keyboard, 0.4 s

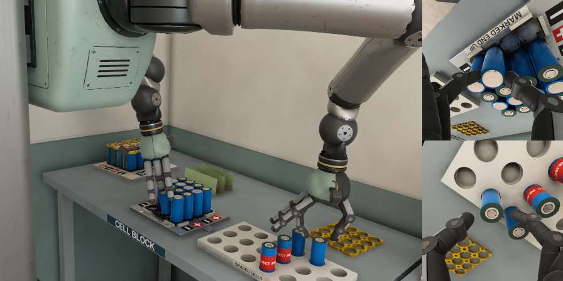R 261 419 879, -4 100 0, -100 -4 3, 46, tips 0 -33 144, 23 102 129, 0 31 147, -23 100 131. L -105 411 1095, 21 98 -2, -5 4 100, 26, tips 0 23 145, 23 -86 142, 0 -21 146, -23 -77 145. Base. Camera 511, 1 25 97, 100 -5 0

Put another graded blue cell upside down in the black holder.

R> x1 L> d4 f5 w1 x15
